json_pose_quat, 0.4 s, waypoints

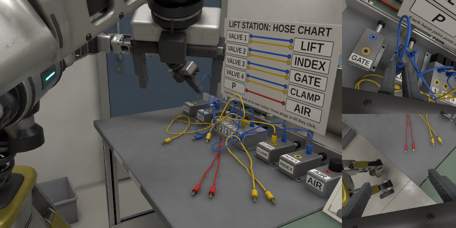R 358 -206 318, 10 51 -85, 96 -28 -5, 100. L 534 453 132, 62 18 -76, 48 -86 19, 12. Base. Camera 287 -673 431, 12 94 -33, 99 -12 0
{"right": {"position": [0.358, -0.206, 0.318], "rotation": [0.183, -0.774, -0.572, -0.201], "gripper": 0.100}, "left": {"position": [0.534, 0.453, 0.132], "rotation": [0.001, 0.900, 0.268, 0.344], "gripper": 0.012}, "base": [0.000, 0.000, 0.000]}

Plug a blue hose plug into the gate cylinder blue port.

{"left": {"position": [0.569, 0.534, 0.127], "rotation": [-0.107, 0.850, 0.185, 0.481], "gripper": 0.000}}
